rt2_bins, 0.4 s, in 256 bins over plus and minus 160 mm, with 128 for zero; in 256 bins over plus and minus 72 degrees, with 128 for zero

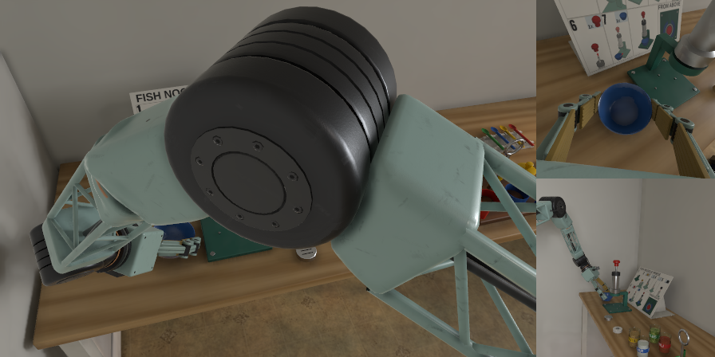R 797 586 57, 54 -39 -74, -59 -81 0, 106. Camera 214 533 802, 68 -21 -70, -26 -97 3

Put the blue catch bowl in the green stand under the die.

0 112 62 135 128 128 127 108
